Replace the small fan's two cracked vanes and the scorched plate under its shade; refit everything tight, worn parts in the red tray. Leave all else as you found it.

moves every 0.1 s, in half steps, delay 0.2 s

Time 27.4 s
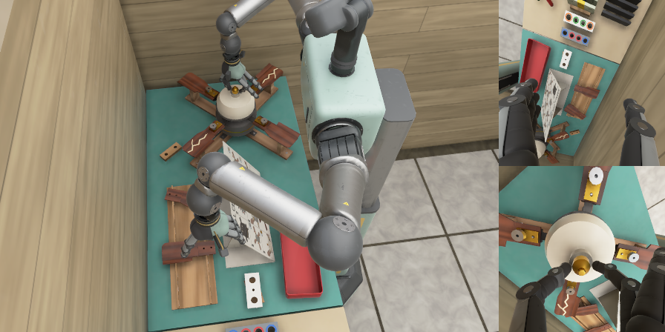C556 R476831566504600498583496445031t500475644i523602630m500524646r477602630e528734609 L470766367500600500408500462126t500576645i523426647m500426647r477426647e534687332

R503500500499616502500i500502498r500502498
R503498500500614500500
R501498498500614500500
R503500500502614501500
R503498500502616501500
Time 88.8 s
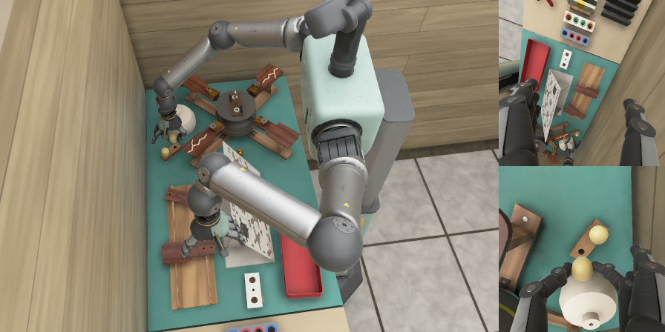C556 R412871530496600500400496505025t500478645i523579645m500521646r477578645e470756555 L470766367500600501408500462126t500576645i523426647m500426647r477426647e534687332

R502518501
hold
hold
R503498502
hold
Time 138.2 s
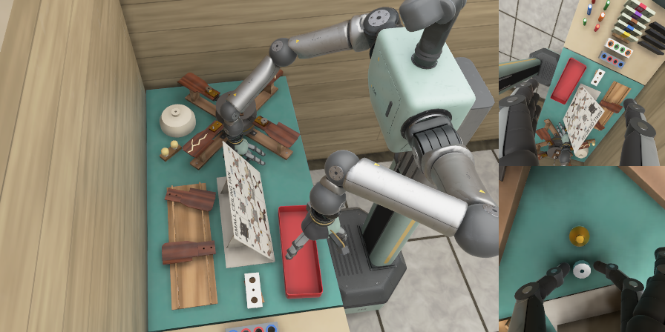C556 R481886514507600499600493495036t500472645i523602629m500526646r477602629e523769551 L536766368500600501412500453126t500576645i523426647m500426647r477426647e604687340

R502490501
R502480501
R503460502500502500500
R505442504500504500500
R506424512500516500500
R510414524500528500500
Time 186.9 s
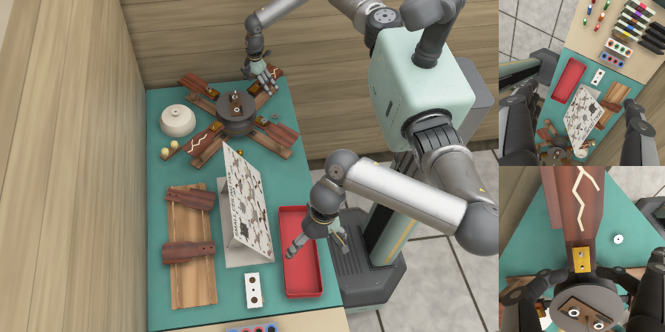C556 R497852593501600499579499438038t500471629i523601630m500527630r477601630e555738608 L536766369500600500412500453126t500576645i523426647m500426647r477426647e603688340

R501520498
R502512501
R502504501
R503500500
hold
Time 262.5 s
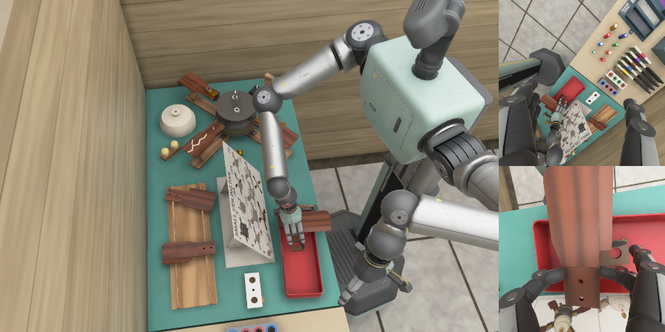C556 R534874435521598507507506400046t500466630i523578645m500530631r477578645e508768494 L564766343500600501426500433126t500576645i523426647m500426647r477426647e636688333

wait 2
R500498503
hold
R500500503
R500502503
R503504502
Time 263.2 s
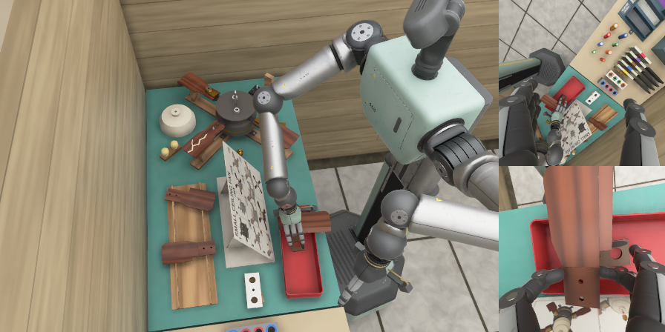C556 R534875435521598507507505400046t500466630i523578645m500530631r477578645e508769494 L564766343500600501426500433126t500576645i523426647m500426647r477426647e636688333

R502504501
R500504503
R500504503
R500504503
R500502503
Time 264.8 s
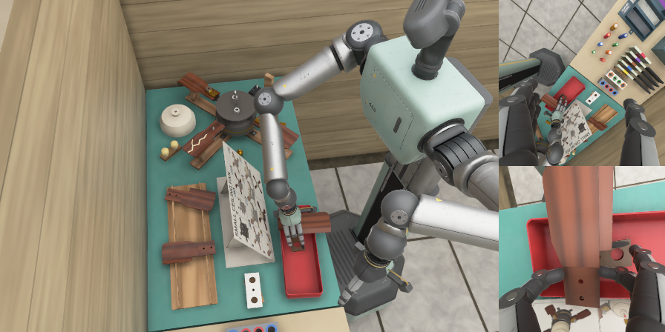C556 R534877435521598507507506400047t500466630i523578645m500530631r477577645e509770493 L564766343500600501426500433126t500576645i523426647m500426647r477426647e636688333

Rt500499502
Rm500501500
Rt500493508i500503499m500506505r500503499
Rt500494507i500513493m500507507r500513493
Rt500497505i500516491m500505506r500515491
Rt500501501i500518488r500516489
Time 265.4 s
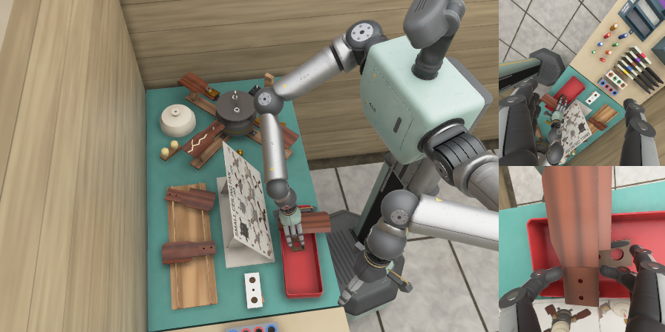C556 R534877435521598507507506400056t500461636i523580644m500535634r477581644e509770493 L564766343500600501426500433126t500576645i523426647m500426647r477426647e636688333

Rt500503498i500513491r500512491
Ri500508493r500509493
Rt500501498i500504496
Rt500500499i500502498
hold
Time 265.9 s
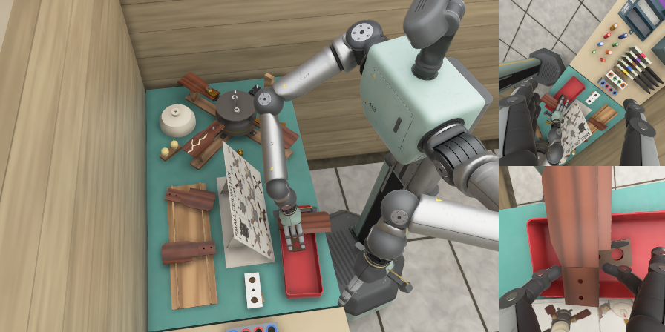C556 R534877435521598507507505400059t500461637i523600631m500538638r477601630e509770493 L564766343500600501426500433126t500576645i523426647m500426647r477426647e636688333

Ri500501499r500501499
hold
R495490504494500508500t500499500
R488476506484502518500i500501500
R490466507480504525500
R498462506480504525500
R502468504486504517500
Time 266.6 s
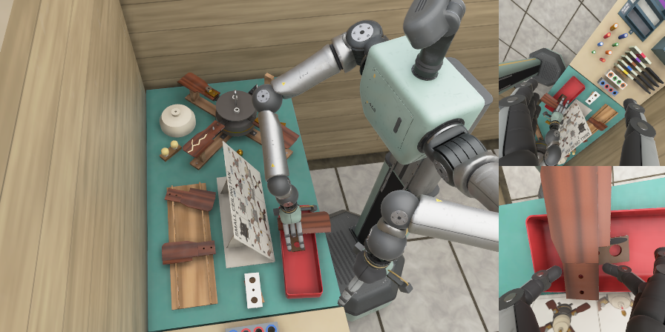C556 R532873435512599500505499400059t500461637i523603629m500538638r477602629e506768500 L564766343500600501426500433126t500576645i523426647m500426647r477426647e636688333

R502478501493502507500
R502486501
hold
hold
hold
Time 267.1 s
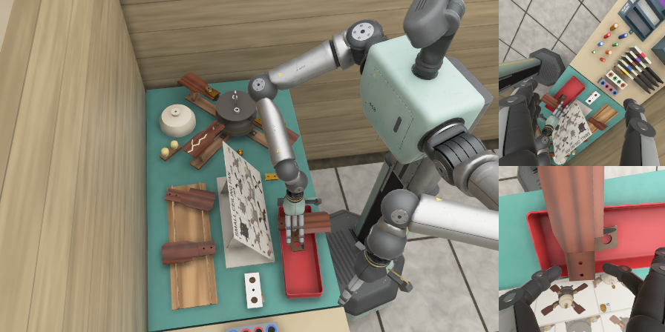C556 R532867436502600491504491401060t500460637i523603629m500538638r477602629e504766505 L564766343500600501426500433126t500576645i523426647m500426647r477426647e636688333

hold
Rt500498502i500498502m500502502r500498502
Rt500488507i500491507m500507505r500491507
Rt500476509i500483512m500523509r500481513
Rt500470506i500479513m500530506r500476514
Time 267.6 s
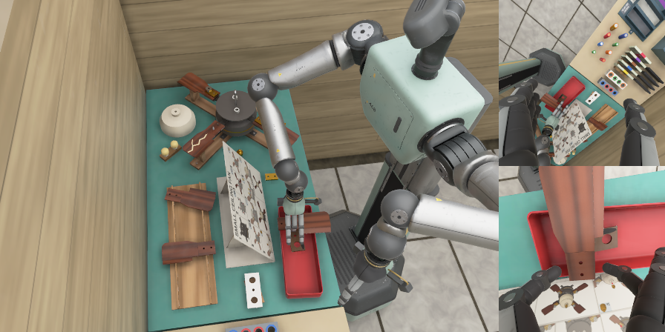C556 R532867436502600491504491400062t500459638i523602630m500539639r477602630e504766505 L564766344500600500426500433126t500576645i523426647m500426647r477426647e636688333

Rt500478503i500480511m500526503r500480511
hold
Rt500493499
Rm500501500
Rt500498499i500498500
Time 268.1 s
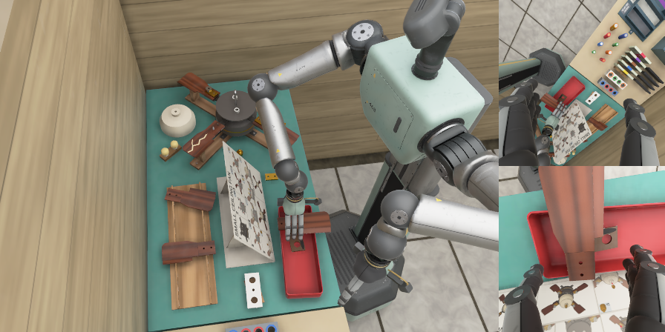C556 R532867436502600491504491400126t500428646i523576646m500574647r477575646e504766505 L564766343500600501426500432126t500576645i523426647m500426647r477426647e636688333

Rt500503500i500495500m500496500r500496500
R502500501t500507500i500492500m500493500r500493500
Rt500510500i500491500m500490500r500490500
R500500503t500510499i500490499m500490499r500490499
R500500503t500508499i500490499m500490499r500490499
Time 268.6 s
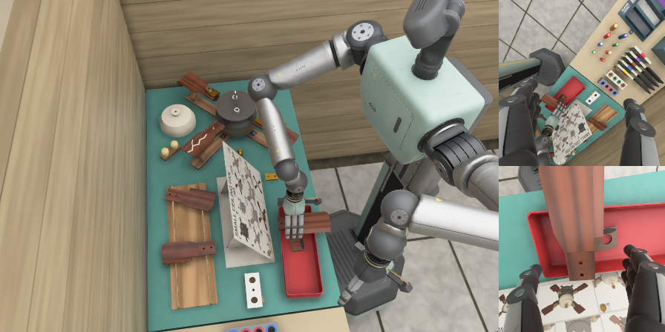C556 R532867436502600491504491400120t500430645i523568647m500568647r477568647e504766505 L564766343500600501426500433126t500576645i523426647m500426647r477426647e636688333

R500502503t500507500i500490500m500490500r500490500
Rt500506500i500490500m500490500r500489500
Rt500506500i500489500m500489500r500489500
R502500501t500507500i500488500m500489500r500488500
Rt500508500i500489500m500489500r500489500
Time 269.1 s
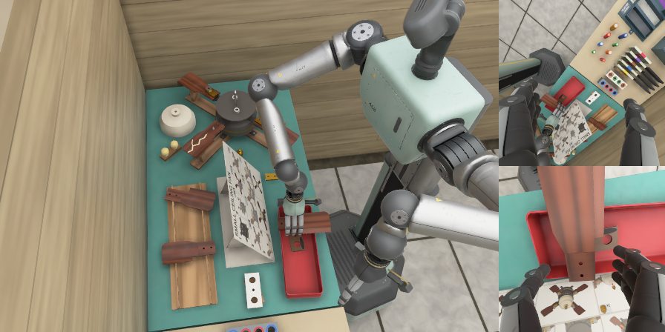C556 R532868436502600491504491400095t500441645i523554646m500554647r477554647e504766505 L564766343500600501426500433126t500576645i523426647m500426647r477426647e636688333

R500500503t500509500i500494500m500495500r500495500
R500500503t500509500i500496500m500496500r500496500
R502502504t500510499
Rt500500499i500498500m500498500
R500500503t500505500i500495500m500494500r500495500
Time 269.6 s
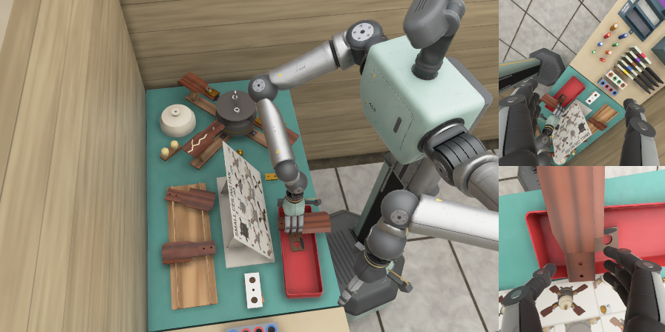C556 R532868436502600491504491400073t500451645i523541646m500542647r477541647e504766505 L564766343500600501426500433126t500576645i523426647m500426647r477426647e636688333

Rt500499500i500499500m500499500r500499500
R500500503t500504500i500501500
Rr500502500
R502502501t500503500
hold
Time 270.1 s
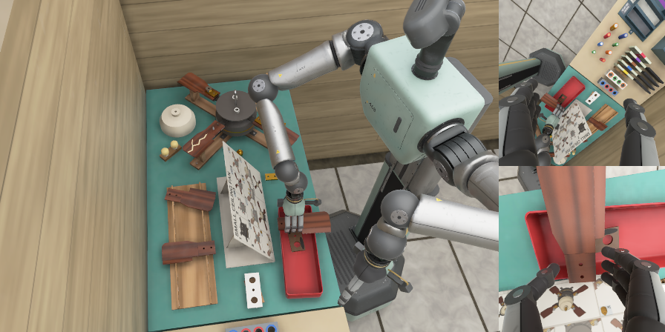C556 R532869436502600491504491400064t500457645i523539646m500539647r477539647e504767505 L564766343500600501426500433126t500576645i523426647m500426647r477426647e636688333

hold
hold
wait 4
R500510503
R500522503
R500524503
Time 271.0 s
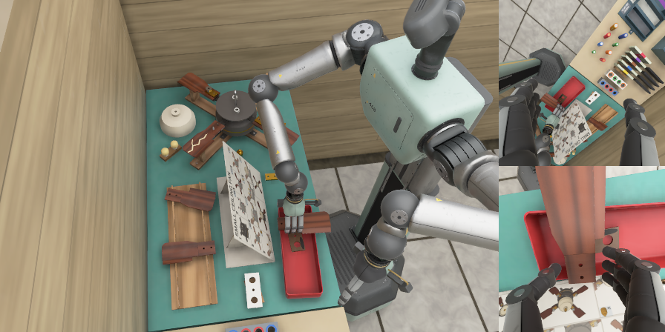C556 R532869435502600491504491400063t500458645i523539646m500539647r477539647e504767504 L564766343500600501426500433126t500576645i523426647m500426647r477426647e636688333

R500518503
hold
R500502503
hold
hold
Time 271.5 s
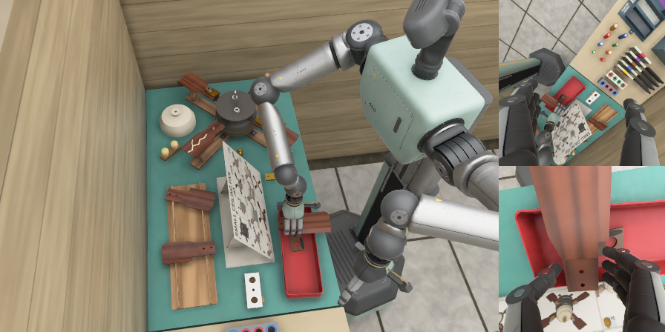C556 R532874436502600491504491400063t500458645i523539646m500539647r477539647e506770504 L564766343500600501426500433126t500576645i523426647m500426647r477426647e636688333

R502500504498500499500t500502500i500498500m500498500r500498500
Rt500505500i500495500m500495500r500495500
Rt500508500i500491500m500491500r500491500
R502498501t500510500i500495500m500495500r500495500
Rt500505500i500495500m500495500r500495500
Rt500501500i500500501m500499500r500499500
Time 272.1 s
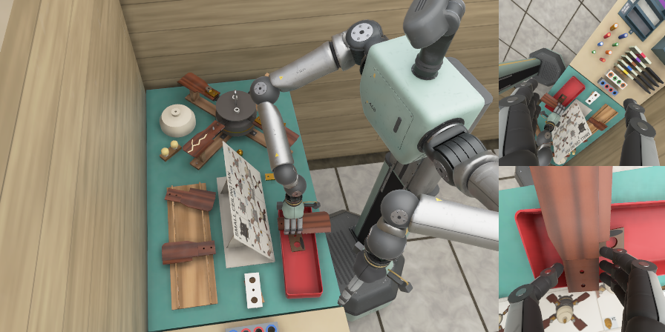C556 R532874436503599490504490401053t500463645i523534646m500534647r477534647e506770505 L564766343500600501426500433126t500576645i523426647m500426647r477426647e636688333

Rt500506499i500497500m500496499r500496499
Rt500512497i500494499m500493498r500494499
Rt500517496i500491498m500491498r500492498
R500494503t500516496
R500488503m500491499r500491499
R500484503
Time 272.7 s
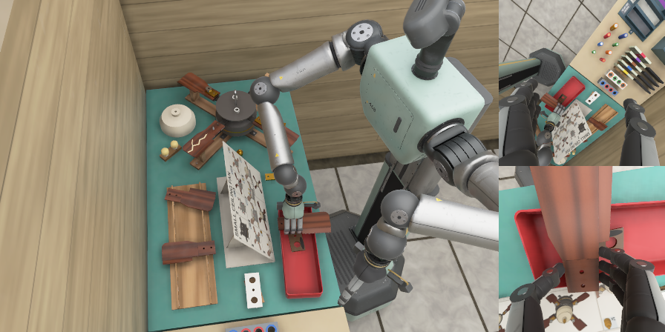C556 R532874436503600490504490401049t500465645i523532647m500532646r477532646e506770505 L564766343500600501426500433126t500576645i523426647m500426647r477426647e636688333

R502482501
R502478501
R502476501
R503474500500494500500e493480490
R502472497500486500500
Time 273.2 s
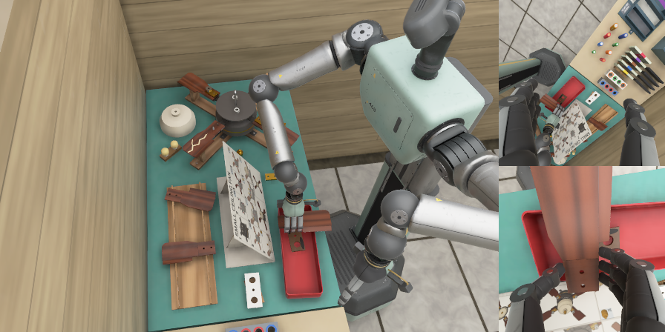C556 R532869435502599490504490401049t500465645i523532647m500532647r477532647e504767505 L564766343500600501426500433126t500576645i523426647m500426647r477426647e636688333

R504480488502474501500
R508492481503460502500
R510496473503444502500
R511498468504432501500
R510498465503428502500
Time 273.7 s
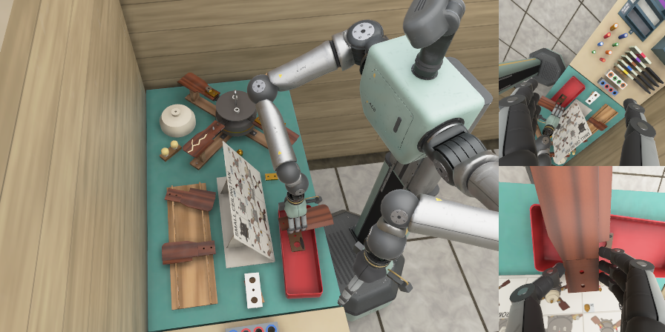C556 R533865432503600492528492404049t500465645i523532647m500532647r477532647e504763500 L564766344500600500426500433126t500576645i523426647m500426647r477426647e636688333

R510498465503428502500e511472437
R511498464502426504500
R510498465502426504500
R512498467502426504500
R512498467502430504500
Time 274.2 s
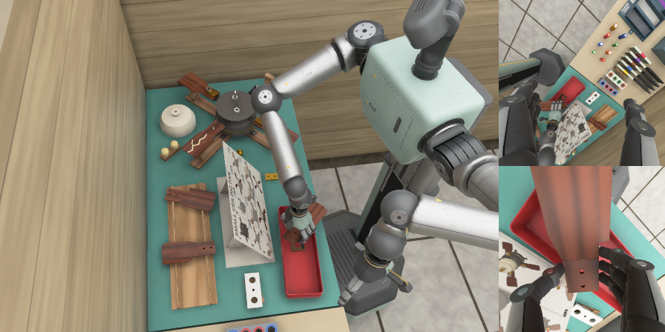C556 R536865422504600497582495443049t500465645i523532647m500532647r477532647e506757484 L564766343500600500426500433126t500576645i523426647m500426647r477426647e636688333

R511498471500438503500
R509498477500448503500
R505498486499466502500
R503498492499480502500
R501498498500490500500
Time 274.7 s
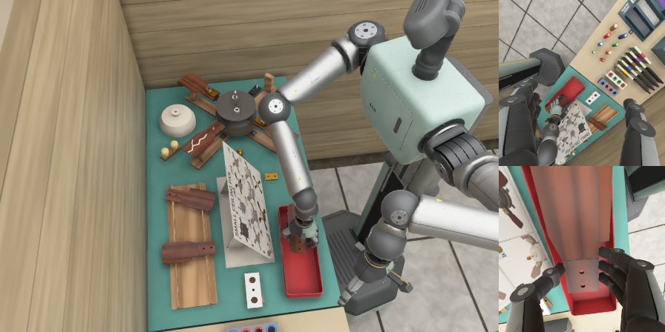C556 R539865413502600499600498499049t500465645i523532647m500532647r477532647e512753471 L564766343500600501426500433126t500576645i523426647m500426647r477426647e636688333

hold
hold
R503498502
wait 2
R506516502e510506490
R510534500e517520487
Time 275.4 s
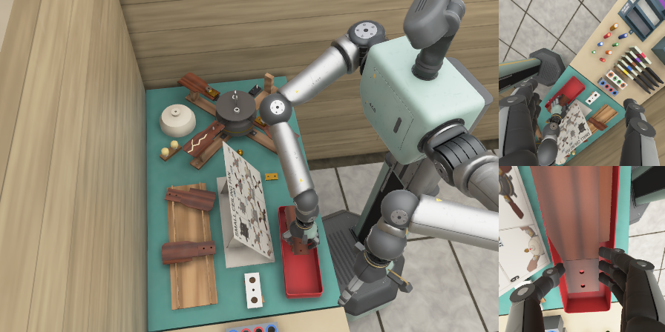C556 R539865413502600500600498503049t500465645i523532647m500532647r477532647e513752470 L564766343500600501426500433126t500576645i523426647m500426647r477426647e636688333

R508542499501500498500e519538494
R504540501e516546502
R503536502e515540503
R500534503e515526496
R500526503e514520495
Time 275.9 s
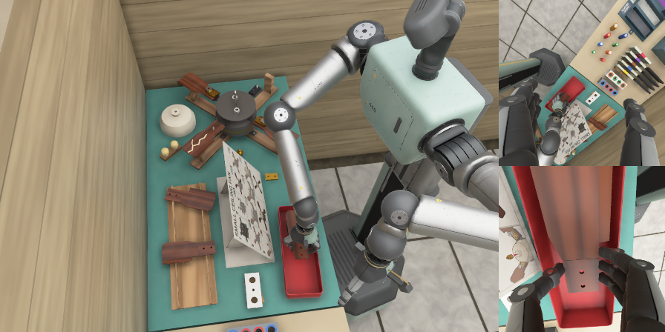C556 R541876412503600500600497503049t500465645i523532647m500532647r477532647e517761469 L564766343500600501426500433126t500576645i523426647m500426647r477426647e636688333

R500520503e512522501
Re506516502
hold
R500498503
hold
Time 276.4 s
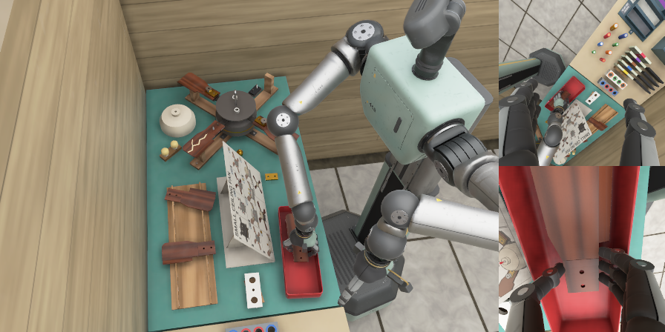C556 R541881412503600500600497503049t500465645i523532647m500532647r477532647e519765469 L564766343500600501426500433126t500576645i523426647m500426647r477426647e636688333

hold
R502502504
R502504504
R500504503
R502502501
R502502501
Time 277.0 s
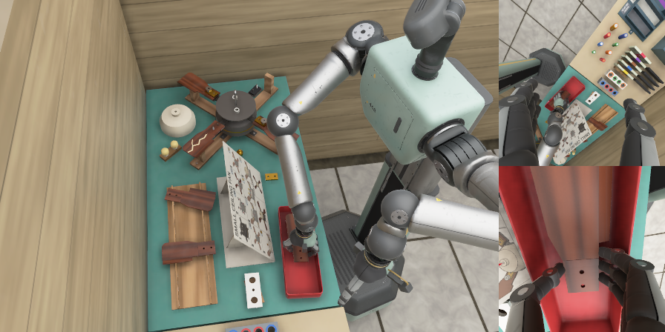C556 R541881412503600500600497503049t500465645i523532647m500532647r477532647e519765469 L564766343500600501426500433126t500576645i523426647m500426647r477426647e636688333

R500502503
R500504503
R500504503
R502502501
R500502503t500512498i500493499m500493499r500493499
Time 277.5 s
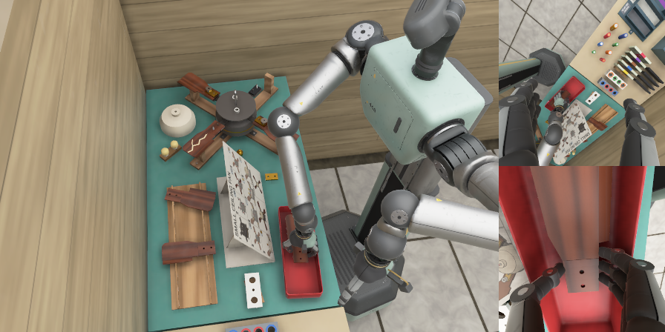C556 R540883412503600500600497503049t500465645i523532647m500532647r477532647e520766469 L564766343500600501426500433126t500576645i523426647m500426647r477426647e636688333

Rt500504500i500498500m500498500r500498500
R502498504t500499500i500501500m500501500r500501500
hold
Ri500501500m500501500r500501500
Rt500499500i500501500m500501500r500501500
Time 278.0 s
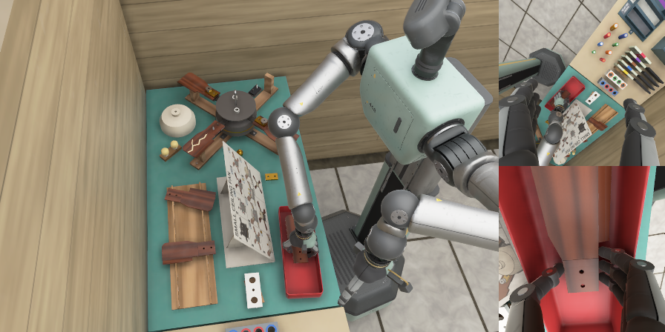C556 R541883412503600500600497503052t500463645i523533647m500533647r477533647e520767469 L564766343500600501426500433126t500576645i523426647m500426647r477426647e636688333

Rt500497500i500503500m500503500r500503500
Ri500504500
Ri500503500
Rt500499500
hold
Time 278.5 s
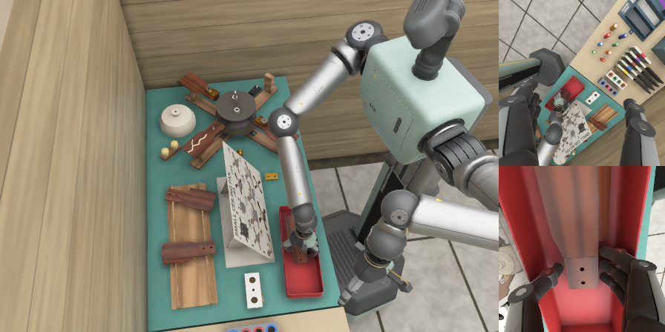C556 R541883412503600500600497503057t500461645i523536647m500536647r477536647e520767469 L564766343500600501426500433126t500576645i523426647m500426647r477426647e636688333

hold
R502490501
R500478503
R500460503m500501500r500501500
R500444503
R503438502
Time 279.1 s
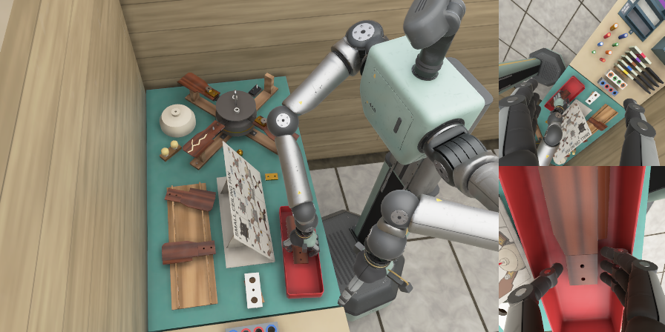C556 R541879412503600500600497503057t500461645i523537647m500536647r477536647e518764470 L564766343500600501426500433126t500576645i523426647m500426647r477426647e636688333

R500440503t500499500i500502500m500502500r500502500
R500454503t500498500m500503500r500503500
R502472504i500502500
R500486503
hold
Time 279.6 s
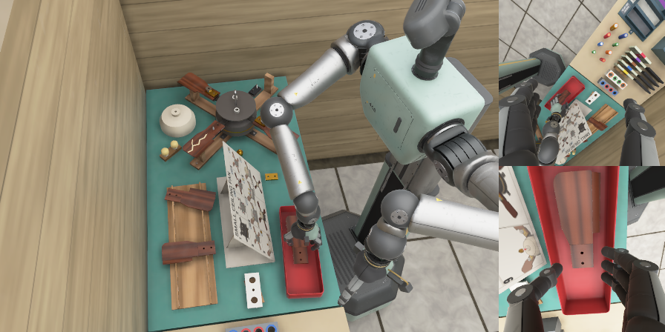C556 R541865412503600500600497503061t500460645i523538647m500539647r477539647e513757471 L564766343500600501426500433126t500576645i523426647m500426647r477426647e636688333

hold
hold
B500501504
B502502516
B504504533
B506507548
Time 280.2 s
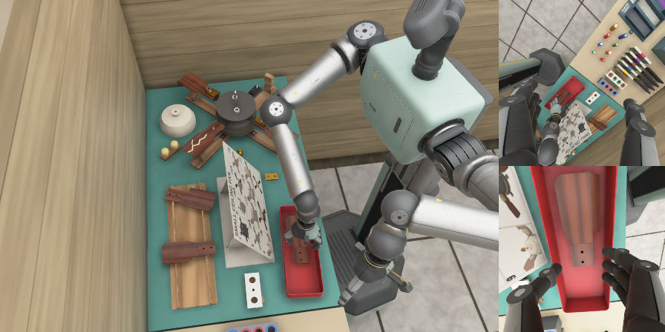C556 R541865411503600500600497504062t500459645i523539647m500539647r477539647e513757469 L565766343500600500427500432126t500576645i523426647m500426647r477426647e638688333

B507509559
B507509566
B507509567
B507509563
B506508554
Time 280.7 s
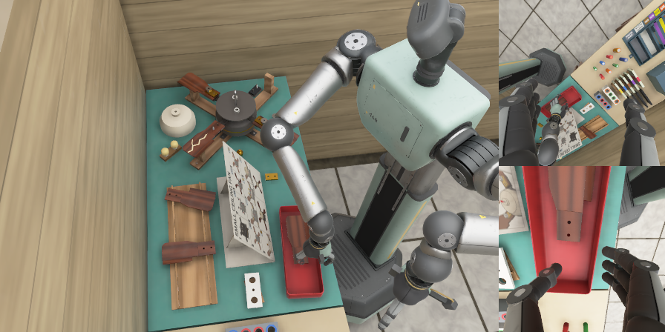C556 R551865393503600501598497522062t500459645i523539647m500539647r477539647e514757447 L587766330500600501440500420126t500576645i523426647m500426647r477426647e660688334

B505506543
B503503526
hold
hold
hold
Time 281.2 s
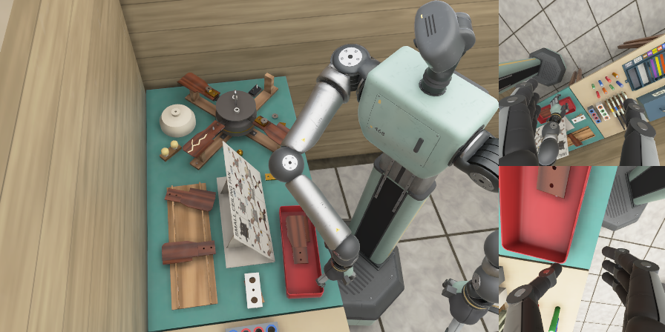C556 R566865377502600501592497539062t500459645i523539647m500539647r477539647e519757423 L612766322499600501456500410126t500576645i523426647m500426647r477426647e683688339

hold
hold
hold
hold
hold
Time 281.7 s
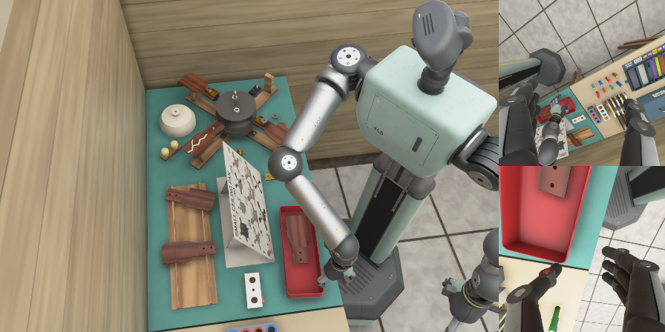C556 R565865378502600501592497539062t500459645i523539647m500539647r477539647e519757423 L612766322500600500455500410126t500576645i523426647m500426647r477426647e683688339

hold
R493498503500492500500
R486498502500484500500
R472498502500470500500
R459498502500454500500
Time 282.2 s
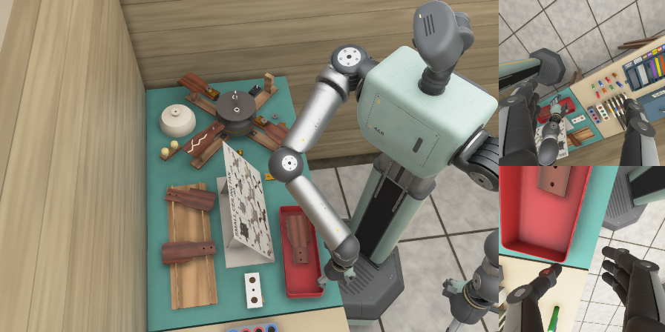C556 R564865378502600501590497543062t500459645i523539647m500539647r477539647e518756423 L612766322500600500456500410126t500576645i523426647m500426647r477426647e683688339

R446498500500438500500
R438498500502430501500
R431498500502424501500
R433498501501422498500
R434498502501424498500e483480507
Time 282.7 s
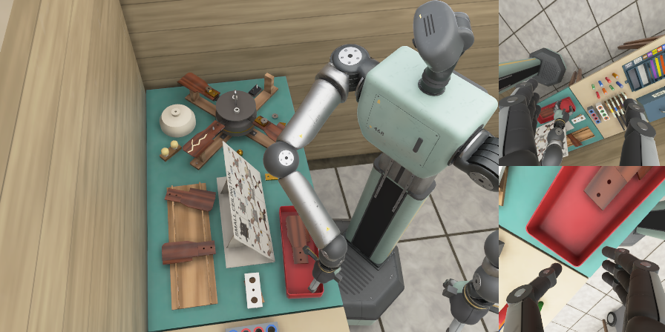C556 R551865377501600502557498582062t500459645i523539647m500539647r477539647e514748424 L612766322500600500456500410126t500576645i523426647m500426647r477426647e683688339

R433496501500422500500e484482508
R433498501500424500500
R433498501500422500500e488486506
R434502499500422500500e483502517
R433504501500422500500e482514519
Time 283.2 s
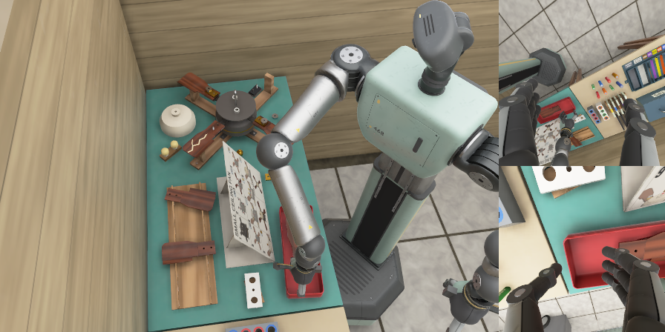C556 R533865377500600502489498599062t500459645i523539647m500539647r477539647e509742426 L612766322500600500456500410126t500576645i523426647m500426647r477426647e683688339

R434508502502424501500e488520513
R434512502503422500500e491520516
R436514500501422498500e493522513
R433516501500422500500e496522509
R433518501500422500500e501516506
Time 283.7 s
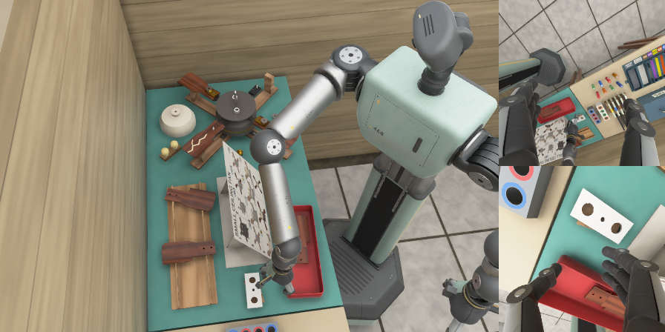C556 R515868376499600502426498567062t500459645i523539647m500539647r477539647e505747431 L612766322500600500456500410126t500576645i523426647m500426647r477426647e683688339

R436516500500424500500
R443512501500432500500
R453508501500444500500
R469504502500462500500
R482500502500478500500
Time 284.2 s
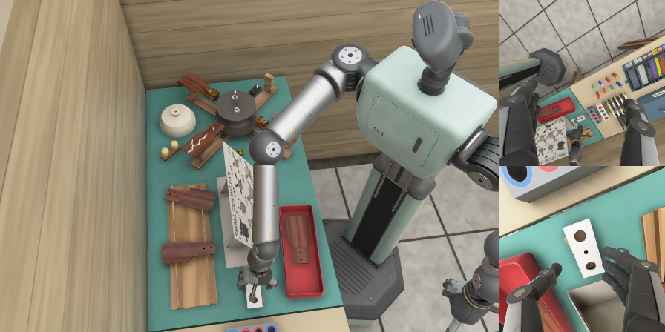C556 R498872375499600500400499506062t500459645i523539647m500539647r477539647e506748431 L612766322500600500456500410126t500576645i523426647m500426647r477426647e683688339

R490500503500490500500
hold
hold
hold
R512510501
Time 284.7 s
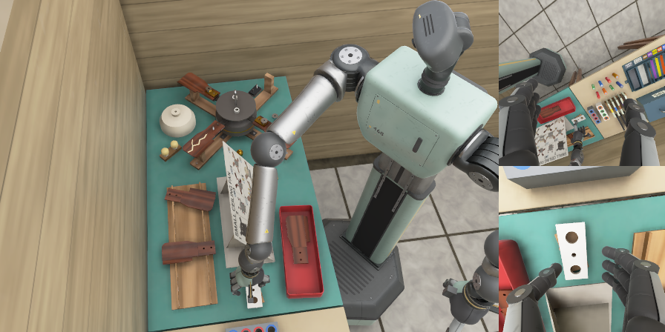C556 R494873375499600500400499491062t500459645i523539647m500539647r477539647e507748430 L612766322500600500456500410126t500576645i523426647m500426647r477426647e683688339

R520524500
R519530501
R512530501499502502500
R507528500
R503524502
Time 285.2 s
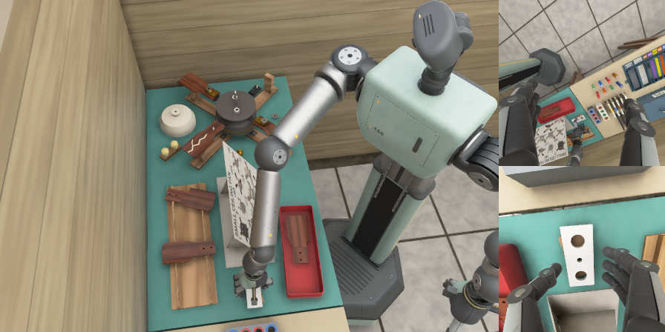C556 R497879374498600500400498492062t500459645i523539647m500539647r477539647e510754429 L612766322500600500456500410126t500576645i523426647m500426647r477426647e683688339

R500518503
R500514503
hold
hold
hold
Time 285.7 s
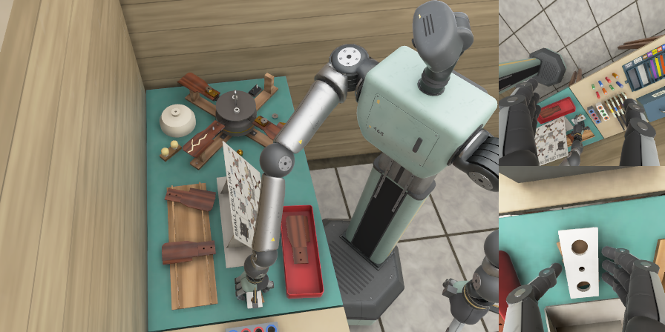C556 R498885374498600500400498492062t500459645i523539647m500539647r477539647e513759428 L612766322500600500456500410126t500576645i523426647m500426647r477426647e683688339

hold
Rt500502500i500498500m500498500r500498500
R499500504t500505500i500495500m500495500r500495500
R499500504500498500500t500509500i500491500m500491500r500491500
Rt500510500i500494500m500490500r500490500
R500498503500500500500t500505499i500498499m500497499r500498499
Rt500510498i500495499m500496499r500496499
